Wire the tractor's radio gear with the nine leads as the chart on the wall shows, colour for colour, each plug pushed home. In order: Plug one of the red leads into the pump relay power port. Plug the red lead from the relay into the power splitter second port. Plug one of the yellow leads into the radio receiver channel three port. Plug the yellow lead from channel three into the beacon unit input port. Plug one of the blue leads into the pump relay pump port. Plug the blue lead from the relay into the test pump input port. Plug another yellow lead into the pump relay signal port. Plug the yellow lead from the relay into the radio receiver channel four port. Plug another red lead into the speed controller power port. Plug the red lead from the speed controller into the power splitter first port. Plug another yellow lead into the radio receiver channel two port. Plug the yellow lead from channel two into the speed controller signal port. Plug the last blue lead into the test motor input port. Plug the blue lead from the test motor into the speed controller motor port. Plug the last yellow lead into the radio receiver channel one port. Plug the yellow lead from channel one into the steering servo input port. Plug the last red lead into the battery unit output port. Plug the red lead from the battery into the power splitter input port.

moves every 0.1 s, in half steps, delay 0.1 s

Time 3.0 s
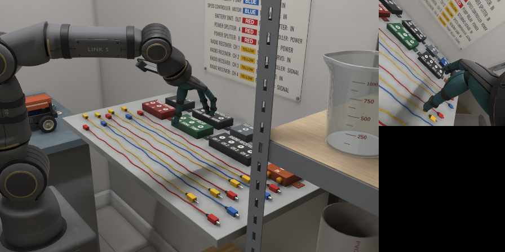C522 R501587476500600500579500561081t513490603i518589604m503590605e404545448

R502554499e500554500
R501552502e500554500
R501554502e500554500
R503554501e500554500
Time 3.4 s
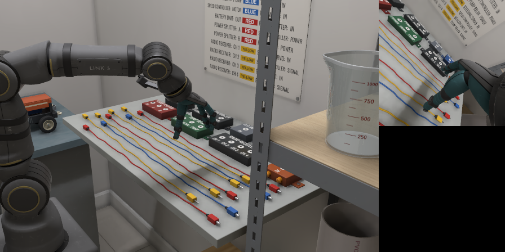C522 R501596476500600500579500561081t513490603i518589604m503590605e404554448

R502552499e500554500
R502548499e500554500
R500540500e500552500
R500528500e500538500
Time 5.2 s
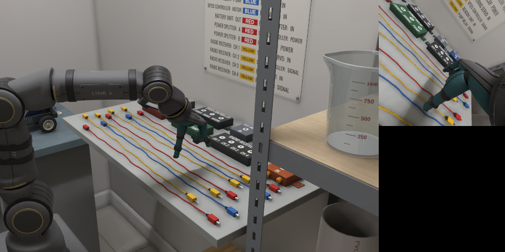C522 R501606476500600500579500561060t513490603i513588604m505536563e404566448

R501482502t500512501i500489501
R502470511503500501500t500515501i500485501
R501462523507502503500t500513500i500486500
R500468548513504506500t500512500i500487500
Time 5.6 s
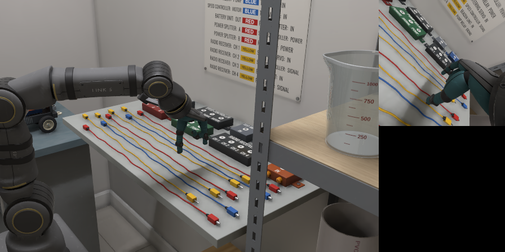C522 R501602478500600501580499561038t513504605i513573605m505537562e405566449

R498480570520506509500t500513500i500488500
R497492598523506509500t500513500i500488500
R493496621524508511500t500510500i500489500
R488498639524508511500t500509500i500495500
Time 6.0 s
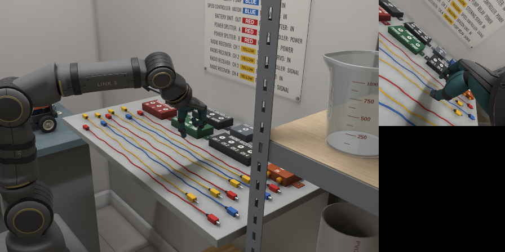C522 R500599493495599513582497557017t513518605i513559605m505537562e408566450

R481502646524508511500t500503500i500496500
R474502646525506510500t500503500
R466502646525506510500t500504499i500494499
R455500644525506510500t499500500i499500500
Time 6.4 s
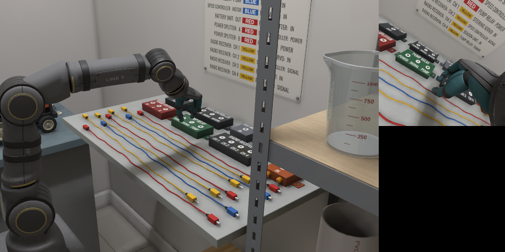C522 R495599519489596528585495553010t513523605i513554605m505537562e412566453

R443500640525508510500t500501500
R433500635525508510500
R424502628525508510500i500501500
R416504624525506510500
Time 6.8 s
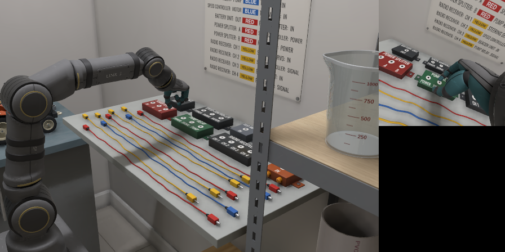C522 R484599543485590542588493548010t513524604i513555605m505537562e413566456

R408508619525506510500
R407520611525506510500
R411534601527508511500
R423554584527508511500
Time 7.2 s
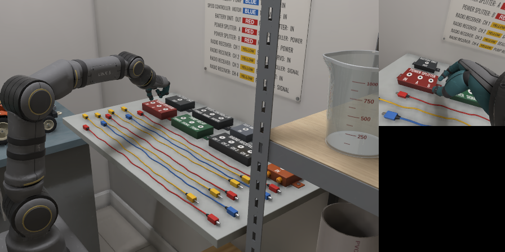C522 R468602563482582555590491543010t513524605i513555605m505537562e412567458

R436566566524508511500
R454570542521506510500
R471564526517504508500
R488550510513502506500
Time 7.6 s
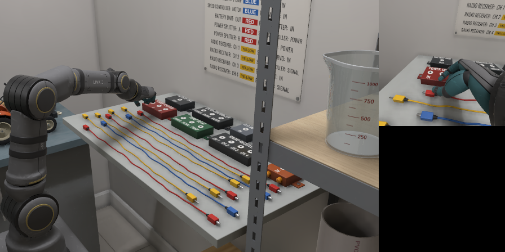C522 R459613573480573566592491538010t513524605i513555605m505537562e413567461

R495534503
R500518500
hold
hold
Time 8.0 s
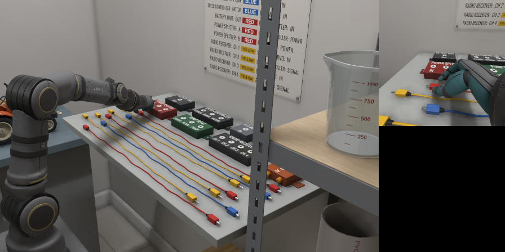C522 R458617574479570568592491538010t513524605i513555605m505537562e414567461

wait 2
R502500499
hold
R502502503
R502504506
R502508506
R501510502
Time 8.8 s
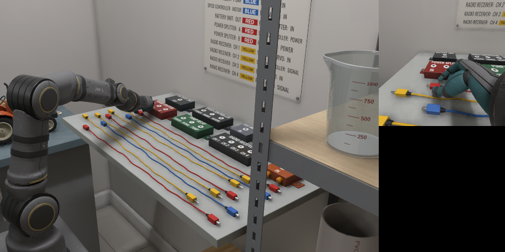C522 R458618574479571568592491538010t513524605i513555605m505537562e414567462

R502510499
R502510499
R502510499
R502510499
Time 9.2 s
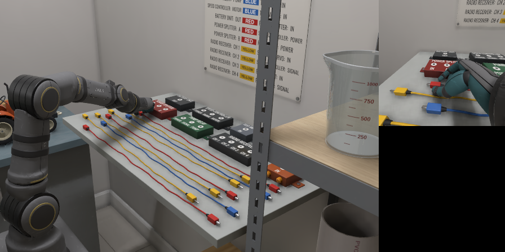C522 R458620575479570568592491538009t514524604i513555605m505537562e414568463

R503498501t498499500
hold
Rt496498500
R502500499t497499500
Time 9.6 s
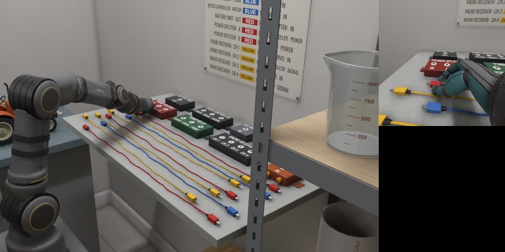C522 R458620575479570568592491538009t514524604i513555605m505537562e414568463

Rt497499500
hold
Rt498502500i500497500
R501502497t499504500i500496500
Ri500496500
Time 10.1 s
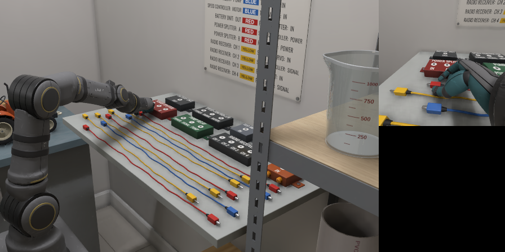C522 R458620575479570568592491538008t514525604i513553605m505537562e414568463

R501502497500498500500t499504500i500495500
Rt499504500i501495500
Rt499504500i501495500
R498500504t499504499i501496499
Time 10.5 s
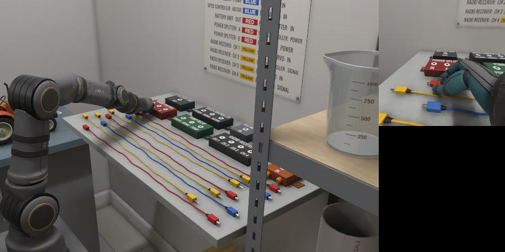C522 R458620574478570568592491538003t514528605i513550606m505537562e414567462

R485492517t499509497i501491497m500500498
R466478536t500514495i502486494m500500497
R441456560t500512495i502488495
R427436574t500507497i501493497m500500497
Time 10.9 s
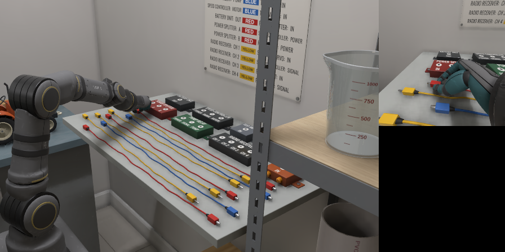C522 R453617580478571567592491539001t514529604i513548605m505537560e414568465

R433424565499500498500t500505498i501495498
R451422546t500507498i501494498m500500497
R474430522498500497500t500509497i501492497
R490444507495500496500t501510497i502491497m500500497
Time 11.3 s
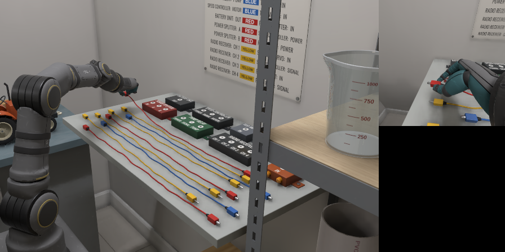C522 R443604589479572567592491539002t513528604i513549605m505537557e413569469

R499458496494498494500t501512496i502489496
R503472491494498494500t501507498i501494498m500500498
R503484491494498494500t500505499i500495499m500500498
R503492491492500495500t501505499
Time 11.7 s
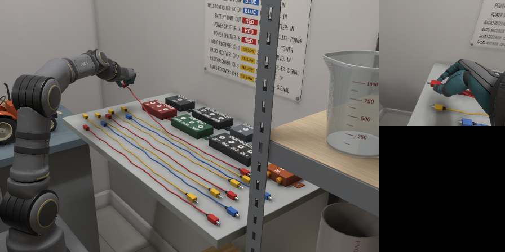C522 R443599588481575564591489540002t514528604i513549605m506537554e413569469

R503496491492500495500
R503498491492498495500i501495498
R503500491491498494500
R505500492491498494500
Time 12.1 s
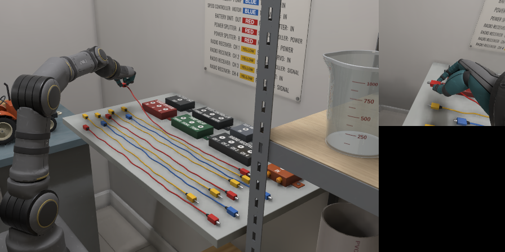C522 R443598586483578560591488541002t514528604i513549605m506537554e413569468

R505498492491500494500
R505498492492500495500
R505498492494500494500
R505498492494498494500
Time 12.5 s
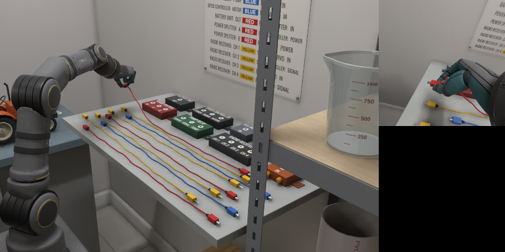C522 R444598585486582556590487542002t514528604i513549605m506537554e413569469

R506498491493498493500
R506498491491498494500
R506498491491498494500
R505500492492500495500
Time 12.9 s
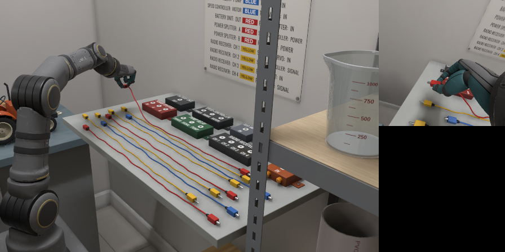C522 R444598584488585552589485543002t514528604i513549605m506537554e413569469

R506500491492500495500
R506498491492500495500
R506498491494498494500
R505498492494498494500
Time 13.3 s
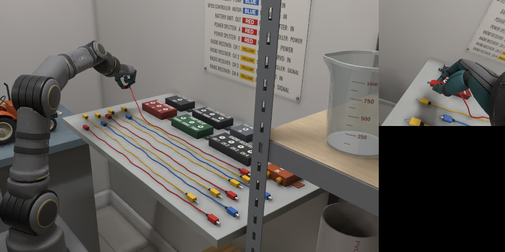C522 R445598582491587548588485544002t514528604i513549605m506537554e413569469

R507498493493498493500
R507498493491500494500
R507500493491500494500
R507500493492498495500
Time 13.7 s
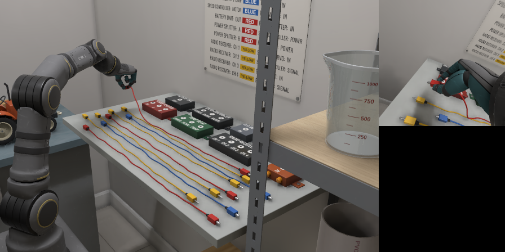C522 R446598581494590544587483546002t514528604i513549605m506537554e413569469

R507498493492498495500
R507498493492498495500
R506498494494500494500
R507498496494500494500
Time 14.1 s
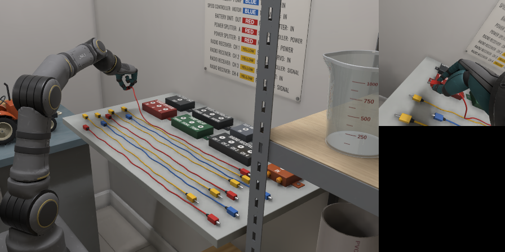C522 R447598580496592540586483547002t514528604i513549605m506537554e413569469

R508498495493500493500
R508498495491498494500
R508500495492498495500
R508500495492498495500
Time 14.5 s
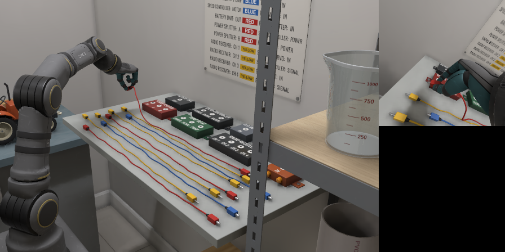C522 R448598579500593536585482549002t514528604i513549605m506537554e413569470

R508500495492498495500
R508498495493500493500
R508498495493500493500
R509498496494500494500
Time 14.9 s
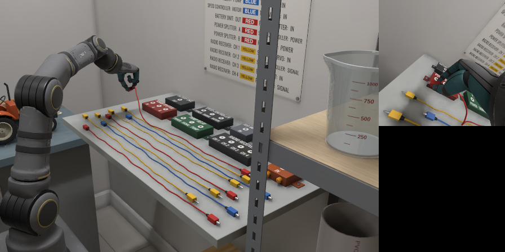C522 R450598578503595532584481550002t514528604i513549605m506537554e413570471

R509498496492498495500
R509498496492498495500
R509500496491498494500
R509500496492498495500
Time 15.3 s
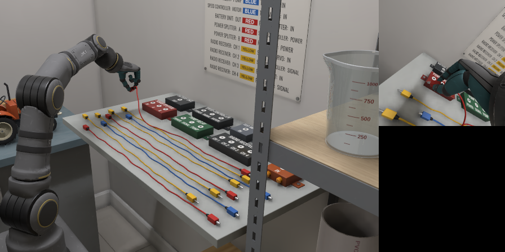C522 R451598577506596527583481552002t514528604i513549605m506537554e414570472

R509500496492500495500
R509498496494500494500
R509498496493500493500
R509498496493498493500
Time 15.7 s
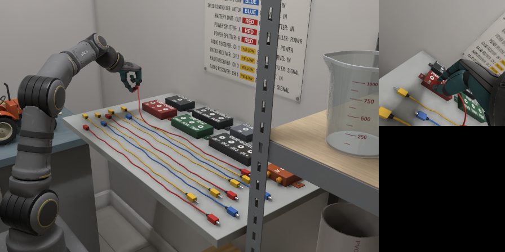C522 R453598577509597523582480553002t514528604i513549605m506537554e414571473

R509500496491498494500t501506498i500496499m500500501
R511500498492498495500
hold
Rt500506498i501494498
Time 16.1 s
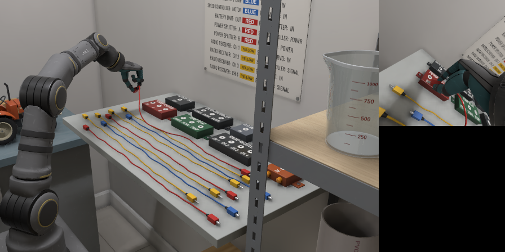C522 R454598576512598519581480555002t515529604i513550605m506537554e415571475

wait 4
R502498499
R503498498
hold
hold
